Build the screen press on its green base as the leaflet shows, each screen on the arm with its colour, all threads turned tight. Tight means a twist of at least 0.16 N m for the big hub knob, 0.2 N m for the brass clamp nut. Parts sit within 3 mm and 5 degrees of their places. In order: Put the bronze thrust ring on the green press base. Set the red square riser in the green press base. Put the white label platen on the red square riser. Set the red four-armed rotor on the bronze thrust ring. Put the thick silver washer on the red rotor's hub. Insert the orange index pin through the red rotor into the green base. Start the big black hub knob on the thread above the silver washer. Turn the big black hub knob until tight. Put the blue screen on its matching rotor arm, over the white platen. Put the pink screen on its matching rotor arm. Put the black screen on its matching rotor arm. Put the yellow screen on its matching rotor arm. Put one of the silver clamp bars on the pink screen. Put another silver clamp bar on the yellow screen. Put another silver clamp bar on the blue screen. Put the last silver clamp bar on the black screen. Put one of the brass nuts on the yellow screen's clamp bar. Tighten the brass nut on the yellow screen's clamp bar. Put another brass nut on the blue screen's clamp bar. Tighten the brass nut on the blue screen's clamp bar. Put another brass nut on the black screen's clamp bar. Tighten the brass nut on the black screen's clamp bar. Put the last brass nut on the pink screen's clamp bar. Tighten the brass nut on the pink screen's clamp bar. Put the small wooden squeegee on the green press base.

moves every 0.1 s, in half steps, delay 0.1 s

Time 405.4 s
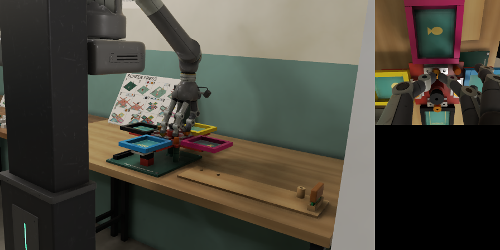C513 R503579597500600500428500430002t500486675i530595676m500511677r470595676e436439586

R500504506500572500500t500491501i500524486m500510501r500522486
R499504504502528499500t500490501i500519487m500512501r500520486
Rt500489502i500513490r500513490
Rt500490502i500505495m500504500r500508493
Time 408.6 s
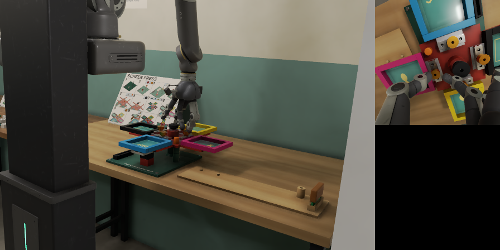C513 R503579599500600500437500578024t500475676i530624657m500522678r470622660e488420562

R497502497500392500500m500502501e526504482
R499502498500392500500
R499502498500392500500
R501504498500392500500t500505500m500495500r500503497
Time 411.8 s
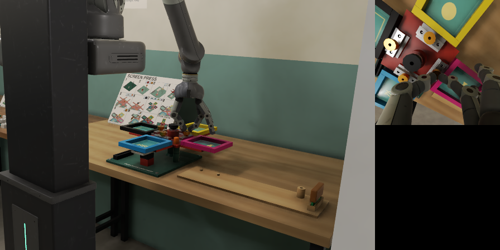C513 R505580598500600500599500485003t500486674i530595676m500512677r470596676e464423575

R494504502500614500500
R494504502500612500500
R492504502502612499500
R493504504502612499500
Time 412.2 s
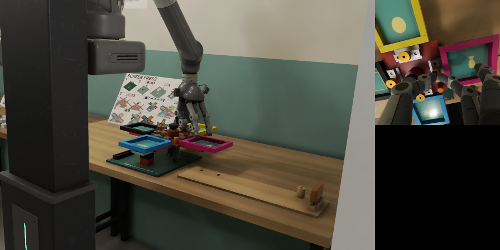C513 R505580597500600500554500416003t500486674i530595676m500512677r470594676e453428580

R493504504500612500500
R493502506500612500500
R493502506500610500500
R495502506502608499500
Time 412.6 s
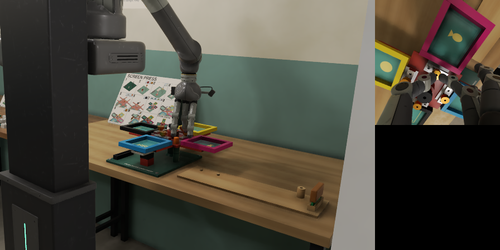C513 R504580597500600500472500404003t500486674i530595676m500512677r470594676e442435584

R495502506502606499500t500505498i500502499m500489495r500502499
R496502507500606500500t500499500i500513494m500497498r500513493
R498502507501590502500t500493502i500522487m500507501r500521488
R499502504502550499500t500490502i500519488m500511502r500519488
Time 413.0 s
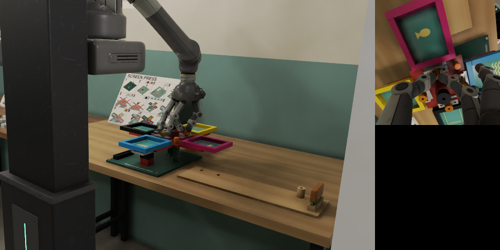C513 R503580598500600499411500454003t500485674i530599674m500512676r470598674e433442587

Rt500490502i500516489m500511502r500516489
Rt500490502i500511491m500506501r500511491
R501502502t500492501r500508494
Rt500495501
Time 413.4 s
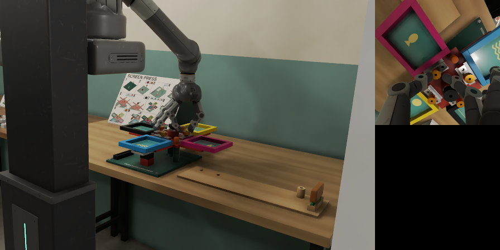C513 R503580598501600500403500475023t500476676i530621660m500522678r470621660e430444587

Rt500501500
R501500502
hold
Rt500502500
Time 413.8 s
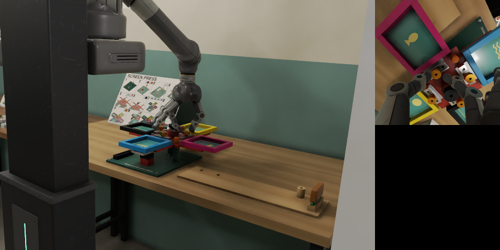C513 R503580598501600500403501475025t500474676i530624657m500523678r470625657e430444587

hold
R500498500
R500498500500498500500
R500498500500466500500e508492498
R501496498500424500500
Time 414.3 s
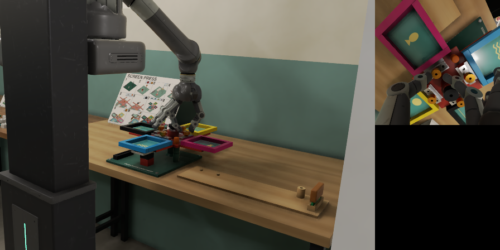C513 R503580599501600500404500471024t500475676i530624657m500523678r470625657e431444587

R501494498500402500500
R503496497500398500500
R502500499500394500500
R502500499498392501500
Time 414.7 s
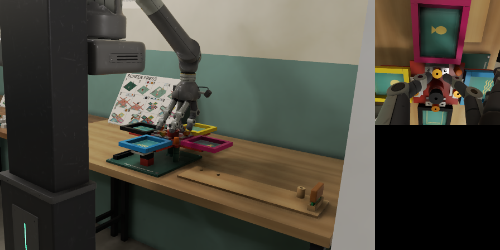C513 R503579598501600500450501414024t500475676i530625657m500523678r470625657e437437585

R502498499498392501500
R502498499501392502500
R504500499501392502500
R504500501500392500500
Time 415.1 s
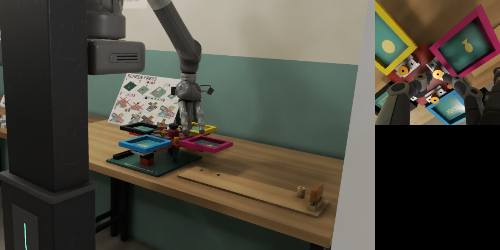C513 R504579598500600500531500405024t500475676i530625657m500523678r470625657e448430582

R502500501500390500500
R500500500500390500500
R501498502500392500500
R501498502501392502500
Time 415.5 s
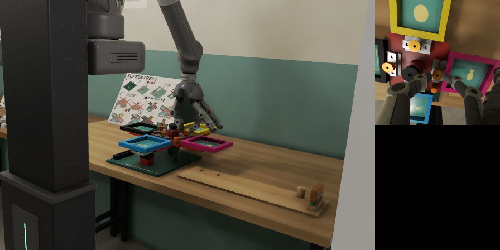C513 R504580598500600500592500461024t500475676i530625657m500523678r470625657e459425577

R501500502501392502500
R500500500500392500500
R499500502500392500500
R499500502500392500500
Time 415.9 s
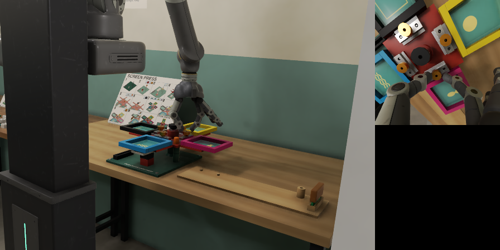C513 R504579599500600500590500544024t500475676i530625657m500523678r470625657e470421572

R498500501500394500500
R498500501498394501500
R498500501498392501500
R498500501500392500500e530498483
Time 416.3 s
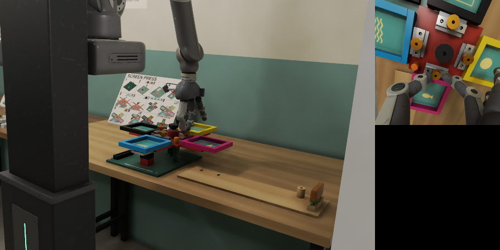C513 R504579599500600500527500596024t500475676i530625657m500523678r470625657e478420568

R498498499501392502500
R498498499501392502500
R499500498500392500500
R499502498500392500500
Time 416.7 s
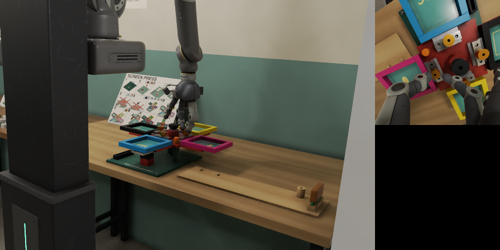C513 R503579599500600500446500584024t500475676i530625657m500523678r470625657e486420563

R498500499500392500500
R494502495500392500500
R497504497500392500500m500503501e527506484
R501504498500392500500
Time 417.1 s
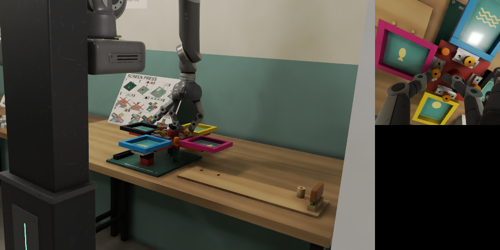C513 R503579599500600500401500515023t500475676i530625657m500522678r470625657e493420558

R501504498500392500500t500505500m500495500
R501504496500392500500m500495500
R501502498500418500500t500506500m500495500
R500500500500462500500t500500499m500495500
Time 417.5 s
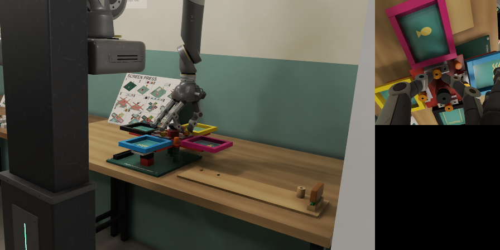C513 R503580598500600500422500438017t500478676i530625657m500519678r470625657e500423554

Rt500499500m500495500
Rt500504499i500500501m500496498r500499501
Rt500507498i500497503m500494497r500496503
R500502500500526500500i500494505m500494497r500495504
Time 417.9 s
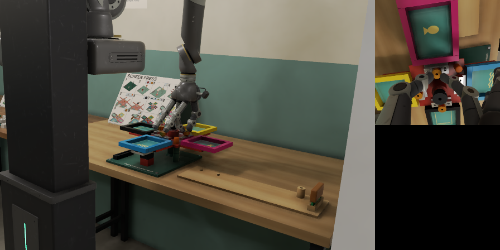C513 R503580598500600500428500431012t500480676i530625657m500515678r470625657e502423553

R500502500500570500500t500506498i500493506m500494498r500494505
R499502502500600500500i500492506m500494498r500492506
R499502502500610500500t500503500i500492506m500494498r500492506
R501502502500610500500t500503499i500492506m500493497r500492506
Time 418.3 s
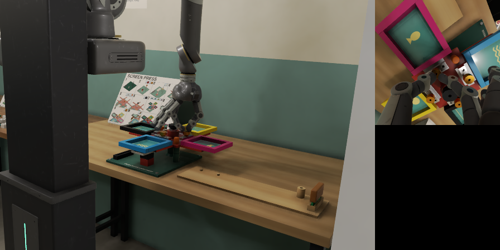C513 R503580599500600500402500479004t500485674i530616664m500512676r470616664e498422556

R501504502500610500500t500504499i500492505m500492497r500492505
R500504500500612500500t500505498i500493505m500491496r500492505
R500504500500612500500t500506498i500494504m500491496r500493504
R498504501499612502500t500507497i500494504m500490495r500493504e465502525
